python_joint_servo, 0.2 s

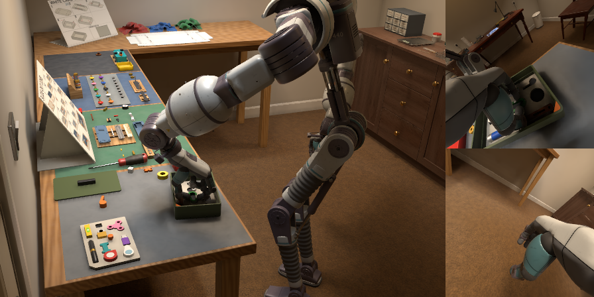R joints 11 63 -86 110 -23 -82 160, 74 -415 515, 0 -1 -100, 50 -86 1, 60, tips 21 18 153, 30 98 155, 6 98 154. L joints 89 111 -106 107 104 -84 -154, 179 689 860, 4 3 -100, 81 59 6, 8, tips 24 -37 133, 27 -76 135, 9 -56 79. Torso joints 501. Base. Camera -431 1791 1676, 38 -81 -45, -90 -43 2
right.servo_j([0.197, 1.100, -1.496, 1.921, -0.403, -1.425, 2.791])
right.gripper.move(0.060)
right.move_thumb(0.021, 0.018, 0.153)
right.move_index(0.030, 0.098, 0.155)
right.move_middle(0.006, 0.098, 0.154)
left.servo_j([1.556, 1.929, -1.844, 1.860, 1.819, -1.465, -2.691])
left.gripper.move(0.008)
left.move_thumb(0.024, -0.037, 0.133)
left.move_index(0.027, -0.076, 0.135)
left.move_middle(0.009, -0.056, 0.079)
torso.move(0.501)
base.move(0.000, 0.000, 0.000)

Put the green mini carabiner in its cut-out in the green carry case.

right.servo_j([0.197, 1.099, -1.496, 1.920, -0.403, -1.425, 2.791])
right.move_thumb(0.022, 0.018, 0.153)
left.servo_j([1.576, 1.935, -1.858, 1.869, 1.807, -1.474, -2.692])
left.gripper.move(0.000)
left.move_thumb(0.024, -0.040, 0.132)
left.move_index(0.027, -0.073, 0.134)
